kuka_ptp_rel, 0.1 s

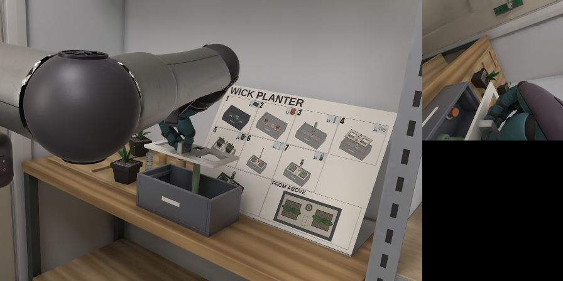R joints 101 92 92 104 -52 59 -96, 453 -223 165, 50 -3 -87, 19 98 8, 7, tips 15 35 124, 20 56 125, 4 56 125, -13 53 121, -27 53 109. Torso joints 776. Base. Camera -313 -588 410, 90 35 -26, 38 -92 7

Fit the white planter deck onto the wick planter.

PTP_REL {A1 -0.05, A2 0.17, A3 -0.28, A4 -0.02, A5 -0.16, A6 -0.20, A7 -0.14}
GRIP(0.0)
